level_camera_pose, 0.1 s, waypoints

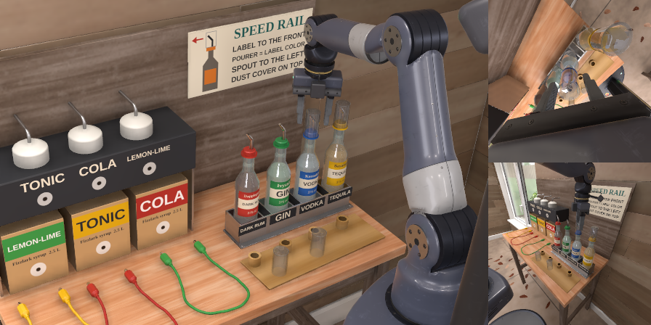R 203 849 1553, 0 100 1, 100 0 -3, 52. Base. Camera 1125, 2 53 85, 100 -5 0
R551712638500600501600500497052 B500500500

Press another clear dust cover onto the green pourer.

R551712638500600501600500498052 B501500501
